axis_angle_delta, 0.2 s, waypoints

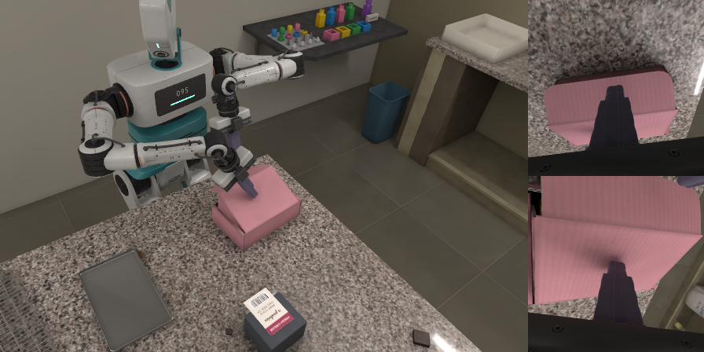R 524 -20 129, 14 45 -88, -1 89 46, 0. L 401 25 160, 28 -1 -96, 6 100 0, 0. Base. Camera 1174 -690 1044, -50 55 -67, 70 71 6

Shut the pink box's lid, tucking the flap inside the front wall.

right position: 1.9 0.4 0.6; rotation: 0.99 0.13 0.00 1.4
left position: 1.5 -0.7 2.4; rotation: 0.75 0.66 0.11 0.1
base: 0.0 0.0 0.0
